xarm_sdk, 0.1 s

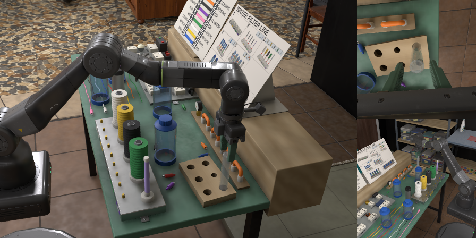R 722 -237 171, 1 0 -100, 7 -100 0, 46. Base. Camera 330 -1165 957, 21 80 -56, 97 -23 2
arm.set_servo_cartesian([722.0, -237.2, 171.4, -179.9, -0.4, 4.1])
arm.set_gripper_position(357)
base.move(0.0, 0.0, 0.0)

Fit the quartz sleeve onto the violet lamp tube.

arm.set_servo_cartesian([721.7, -237.7, 152.3, -179.9, -0.5, 4.1])
base.move(-0.2, -0.2, 0.0)
